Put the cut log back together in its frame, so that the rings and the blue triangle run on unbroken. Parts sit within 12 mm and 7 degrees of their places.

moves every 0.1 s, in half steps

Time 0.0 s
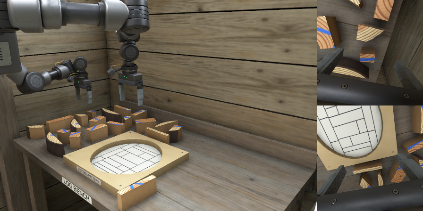C517 R468585541500600500429500571110e479496485 L393608628500600500429500571110e346568573

hold
L503498500500502500500
L514496498503508500500
L532490496510520500500
L555482492514536500500
L576476486520550502500
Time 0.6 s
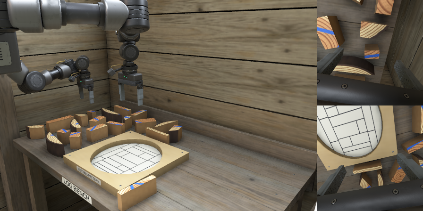C517 R468585541500600500429500571110e479496485 L398606627500600505438496578110e347567574

L591474476524564505500
L595476467527572507500
L593482458527580510500
L584490454528584513500
L571498452526584519500e527466521
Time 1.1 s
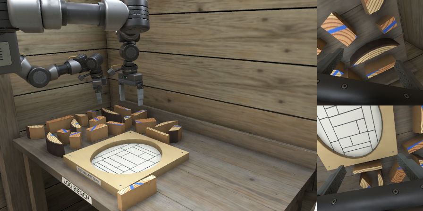C517 R468585541500600500429500571110e479496485 L419601619502597526493474596110e353560579

L555506453524580522500e528464520
L539514459521572525500e526466519
L520518468520564524500e518474516
L508518479515552523500e515478513
L499516487512540521500e510482510
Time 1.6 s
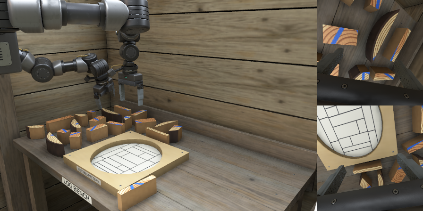C517 R468585541500600500429500571110e479496485 L428604611503591542551463577110e358553583

L497512493508528516500e508486506
L498506496504516508500
hold
hold
hold
hold
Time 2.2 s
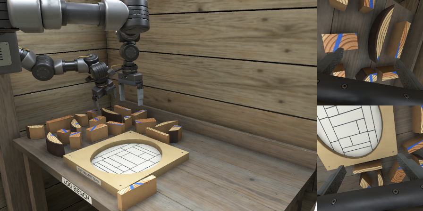C517 R468585541500600500429500571110e479496485 L427606610502590544563464569110e359552584

L505498496500504500500
L516494494498510499500
L533486489498520499500
L546478484497530498500
L556472476497542498500e523460516
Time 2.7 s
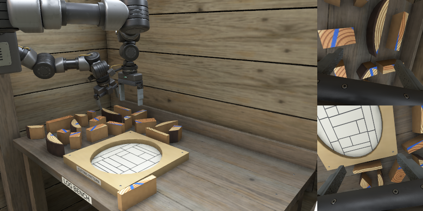C517 R468585541500600500429500571110e479496485 L433604608508590543570464561110e361549585

L561470470497550498500e525450523
L563466466497558500500e527442524
L561464462496564502500e528438523
L557462462497570505500e530430524
L546462464497574510500e529422525
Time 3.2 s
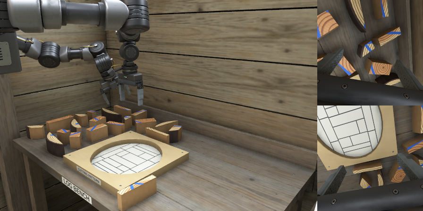C517 R468585541500600500429500571110e479496485 L447596600525591533591466523110e368535590

L531464470500576514500e528416523
L515464479500574517500e523414523
L500464490498572520500e522410521
L486464502498568523500e519408518
L476460517497562525500e517404514
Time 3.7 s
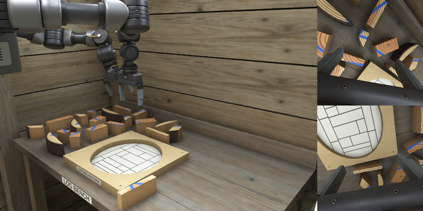C517 R468585541500600500429500571110e479496485 L451588596526595516592480466110e373515595

L464456526497556525500e512410514
L458450534497550525500e506410512
L453448538495544524500e503418510
L453444542495536524500e505422503
L453442542495530521500e500428500
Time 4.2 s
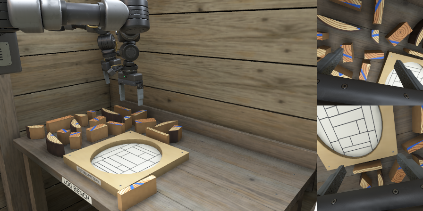C517 R468585541500600500429500571110e479496485 L441576604511599506573495432110e374494598

L458444539494524518500e500438500
L464448533494518513500e497444500
L469458527495514511500e497456498
L477464523497510508500
L485476514497506505500
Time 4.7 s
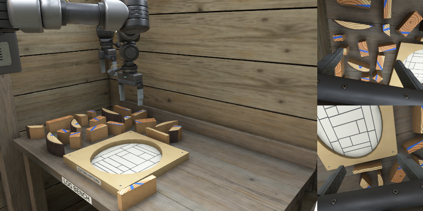C517 R468585541500600500429500571110e479496485 L433565612501600501562500422110e373482598

L493486507
hold
hold
hold
R506492499
R514482498e504476498
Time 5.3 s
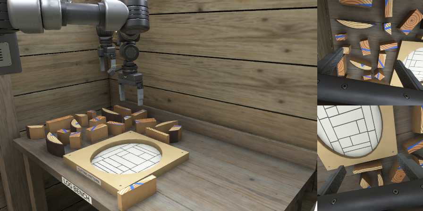C517 R468585541500600500429500571110e479496485 L432563613500600500562500421110e373481598

R539458493500498500500e504438491
R564432489500496500500e503418485
R590408488500496500500e502406477
R599396485500496500500e496406478
R598398486500496500500
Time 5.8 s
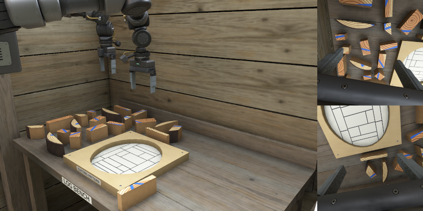C517 R481571539500600500428500569110e480478482 L432563613500600500562500421110e373481598

R585408487500496500500
R560436491
R535464496
R513486499
hold
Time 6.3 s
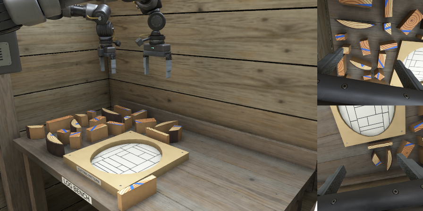C517 R497555537499600500426499568110e478470481 L432563613500600500562500421110e373481598

hold
hold
E506493
E520475
E535456
E539450
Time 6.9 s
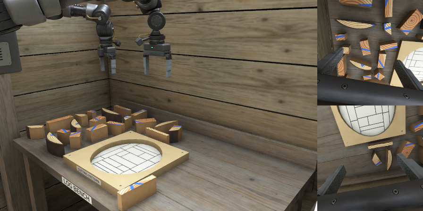C517 R497555537500600500426500568110e478470481 L432563613500600500562500421110e373481598

E529463
hold
hold
hold
hold
hold
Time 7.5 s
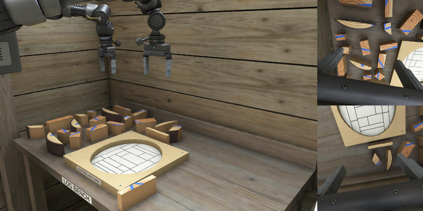C517 R497555537500600500426500568110e478470481 L432563613500600500562500421110e373481598

hold
B500500499
B500500493
B499500481
R501500496 L500500497501502501500 B498500467
L503498494 B497500455
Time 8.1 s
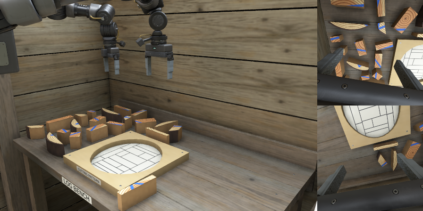C517 R500555527500600500431500572110e478470474 L439564606500600500556500417110e379481596

R504500490 L505498491 B496500444
L504498493500500500500 B495500435
B495500428
R497498498 B495500424
B495500421
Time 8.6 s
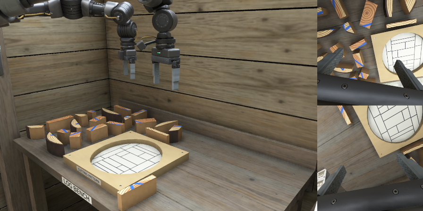C517 R504555481500600500451500587110e470470438 L466563574500600500534500406110e403481580

B494500420
L499498497 B495500422
R499500497 B495500427
B495500433
L499500504 B496500442
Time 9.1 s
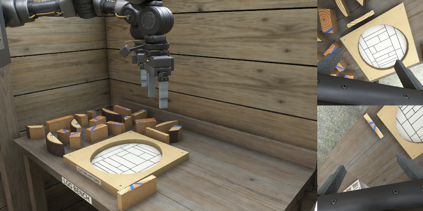C517 R496555434500600500476499597110e451470401 L483563534500600500508500400110e425481555

R499498506 B497500452
L499500506 B498500464
R501500506 B498500477
R501500506 L499500506 B499500489
R501498506 L499500506
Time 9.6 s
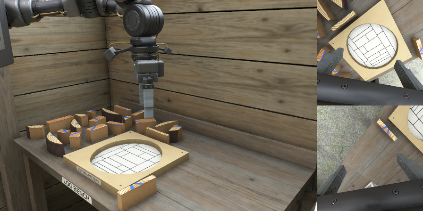C517 R490555419500600500485499599110e440470387 L487563519500600500498500400110e432481544

R501498506
hold
hold
L500500498
hold
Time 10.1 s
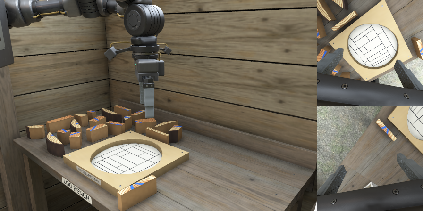C517 R491555420500600500485500599110e441470388 L487563519500600500498500400110e432481544

hold
hold
L497504510500498500460
L492512521500492500460
L481530550500482500460e497500568
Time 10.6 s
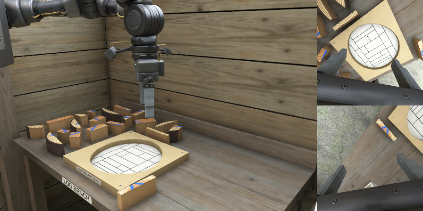C517 R491555419500600500485500599110e441470388 L486565522500600500501500400089e432481546

L469548579500472500460
L458564610500462500467
L452574628500454500500
L449580635500452500500
L449582635500450500500
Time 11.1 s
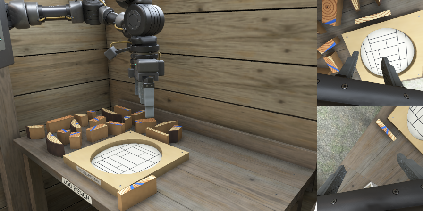C517 R491555420500600500485500599110e440470388 L477579545500600500530500405049e428488574

L448580631500452500500
L448580631500452500500
L448580631500452500500
L450580633500452500500
L449580635500450500500
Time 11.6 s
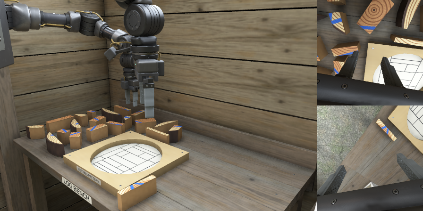C517 R491555420500600500485500599110e440470388 L464600580500600500568500427049e416501599

L452578632500452500500e441544564
L453572620500456500500e448538551
L461562604500462500500
L472544571500474498500
L486524541502486498500
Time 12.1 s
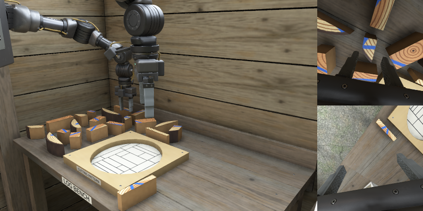C517 R491555420500600500485500599110e441470388 L455614603500600499587500450049e404510610

L494508515
L498502504500498500500
hold
hold
hold
L500504500
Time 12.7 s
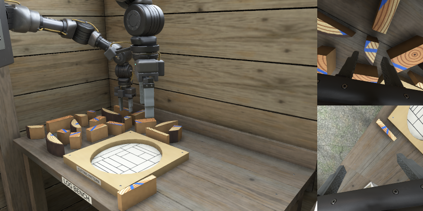C517 R491555420500600500485500599110e441470388 L454615605500600500588500452049e403511611

L500510498
L500526496
L500540496
L500550498
L498550500
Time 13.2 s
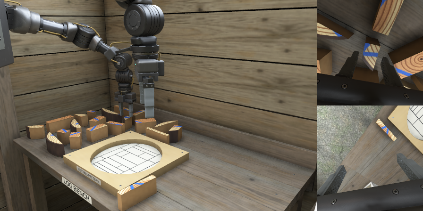C517 R491555420500600500485500599110e441470388 L454623605500600500588500452049e405516608

L500536500
L500522500502500500478
hold
hold
hold
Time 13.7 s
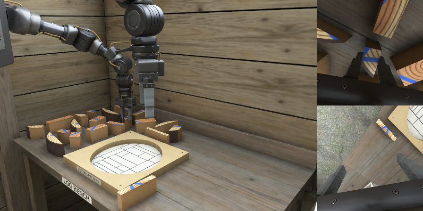C517 R491555420500600500485500599110e441470388 L454627605500600501588500452032e406520605

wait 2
L500498500500500500491
L500492500
L498480498
L497452492
L494426479498502500500
L490408447498504500500
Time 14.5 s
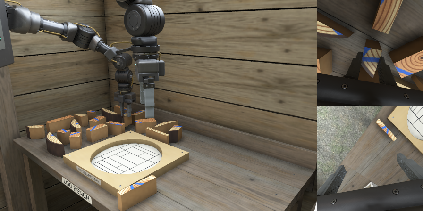C517 R491555420500600500485500599110e441470388 L454620603500600500588500452032e404514609

L479412413500508502500e496442520
L472436380500510502500e508460501
L468462364500510502500e524480480
L467486354500512500500
L467496354500512500500
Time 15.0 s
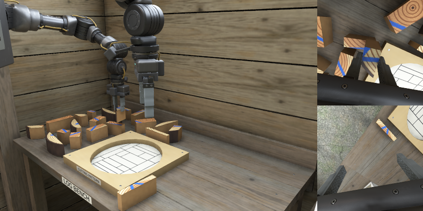C517 R491555420500600500485500599110e441470388 L448606576500600501584500445032e407506609

L467500354500512500500
L467500352500512502500
L467500354500512502500
L467500354498512502500e554516405
L468500352498510500500
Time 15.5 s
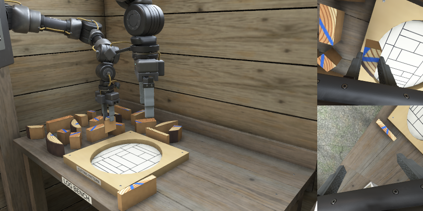C517 R491555420500600500485500599110e441470388 L441606542500600501578501437032e419511591

L467498354498510500500e552502385
L470500368500510500500e546494384
L474498387500510500500e535494397
L480500421e520502428
L489500457500504500500
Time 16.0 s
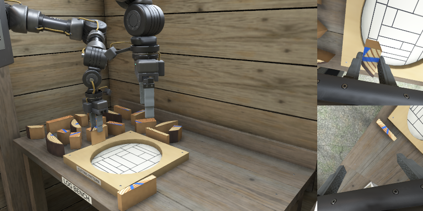C517 R491555419500600500485500599110e441470388 L434606513500600500573500432032e428511567

L496500485
hold
hold
hold
hold
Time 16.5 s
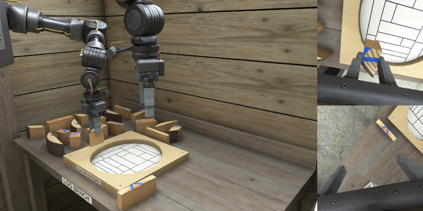C517 R491555420500600500485500599110e441470388 L434606511500600500572500431032e429512565

L500506498
L502516498
Re498492502 L502534500
L500546500
L500556500
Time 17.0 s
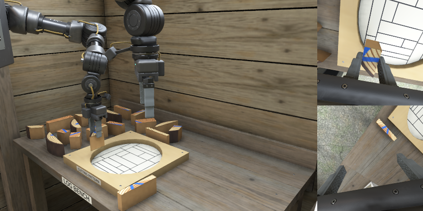C517 R491555420500600500485500599110e440469388 L434612511500600500573501431032e428515564

L498556500
L500552500
L498546500
L496532500
L494522501
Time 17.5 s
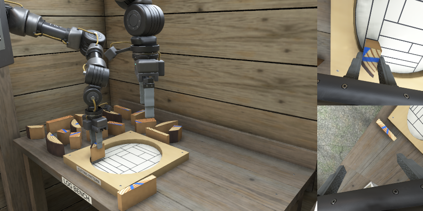C517 R491555420500600500485500599110e440469388 L434624510500600500572501431032e426524562

L496512500
L496508500500500500510
L498502500500500500509
hold
hold
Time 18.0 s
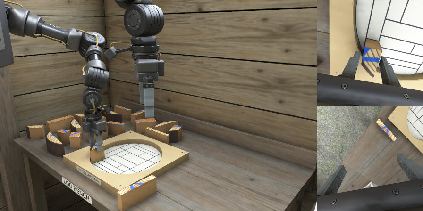C517 R491555420500600500485500599110e440469388 L433625510500600500573500431041e426525562

R500500502500500500460
R495506508500494500460 L500490500
R490516521500486500460 L502478502
R476540554500466500460 L506458515
R465564587500446500460 L513448532500504500500
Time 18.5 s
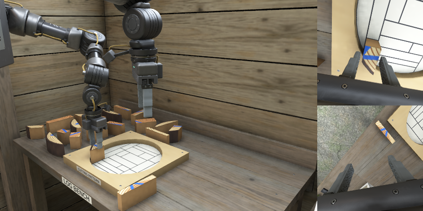C517 R489558423500600500476500597067e441470389 L433622511500600500572500431041e426523563

R451588618500426500466 L529456565500508500500e500452558
R443602637500412500500 L544474599500512500508e490458577
R438608646500408500500 L555492625500512500500e481466588
R438610648500406498500 L560498633498514500500e475472588
R436610644500408498500 L560500635500516500500
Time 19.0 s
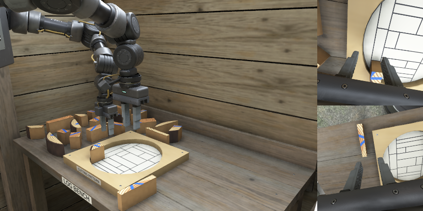C517 R476582454500600499419500559033e447482409 L443616534500600500566500425049e423513581

R437608642502408500500e502564633 L560498633500516500500
R437608640502408500500e491568644 L560500633500516500500
R441606639502408500500e477576638 L558500631500514500500
R444598631500414498500e468590627 L557498625500514498500
R452586614500426498500e463598605 L547500606500512498500
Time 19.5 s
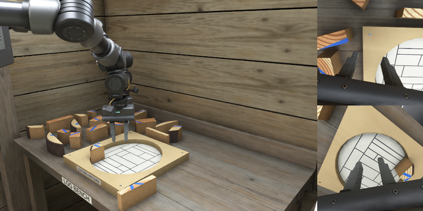C517 R461607487500600500401500488033e444500441 L457616565500600500556500417049e418509593

R468558577500450498500e467572565 L533498572500508500500
R479534544502472500500e480546540 L518498538500504500500
R495512513502488500500e492518515 L507498513502502500500
R498504502
hold
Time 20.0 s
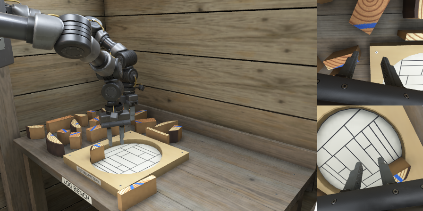C517 R456615498500600500407500464033e439510451 L462616575500600500553500415049e417508595

hold
hold
B504500496
B515500483
B530499466
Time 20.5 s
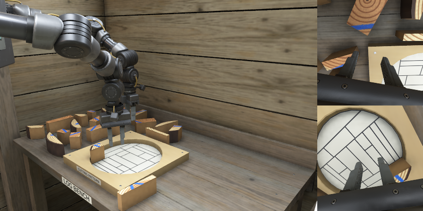C517 R458615497500600500406500466033e441510449 L465615574500600500551500414049e421508593

R509504495500502500500 L511504493 B543498451
B550498445
B550498446
B544498452
B532499464
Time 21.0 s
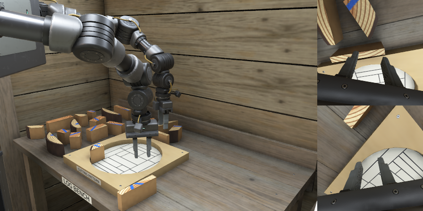C517 R485616472499600500401500485033e457510429 L506617546499600500535501406049e465508574

B516500483
R485492506 L483492508 B505500501
B504500516
B508500530
R494498505498498500500 L494498505 B512500543
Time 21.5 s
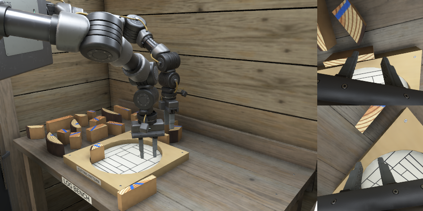C517 R488615473501600500401501483033e464510429 L508615548500600500536500407049e469508576

L510506501 B517501554
B521501563
R512508502 B524501570
L498502504 B524501575
B524502580
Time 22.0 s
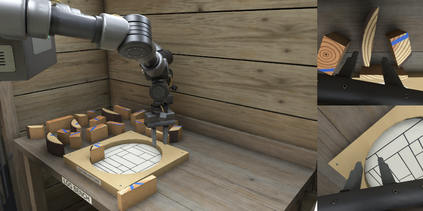C517 R499616503499600500408499461033e482510456 L502616580499600500556501417049e455508598

B524502582
B524502577
B523502572
B522501567
B519501557
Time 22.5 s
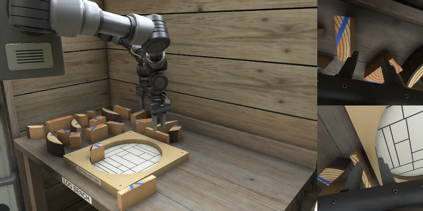C517 R498616541500600499422500437033e495510491 L479616616500600500577500436049e430508620

L496496498 B515501548
R495496497 L496496498 B511501537
B507500523
R503498495 L503496495 B503500510
R506500494 L506498494
